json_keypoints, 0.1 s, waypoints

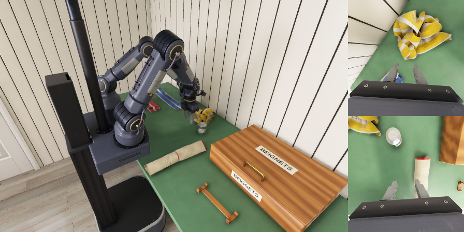R 413 -170 181, 0 0 -100, 0 -100 0, 47. L 599 83 119, 40 14 -91, -69 -60 -40, 41. Base. Camera -136 -897 794, 44 71 -55, 85 -53 -1
{"right": {"points": [413.4, -170.1, 301.3, 413.4, -135.9, 181.5, 413.3, -203.3, 181.2]}, "left": {"points": [550.9, 65.5, 227.4, 577.5, 64.6, 106.5, 619.6, 100.9, 130.6]}, "base": [0.0, 0.0, 0.000]}

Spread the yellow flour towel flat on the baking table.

{"right": {"points": [414.2, -169.7, 301.4, 413.4, -135.7, 181.4, 413.2, -203.1, 181.3]}, "left": {"points": [548.0, 67.2, 207.6, 585.8, 68.9, 89.8, 632.6, 91.8, 120.7]}, "base": [-0.4, -0.7, 0.000]}
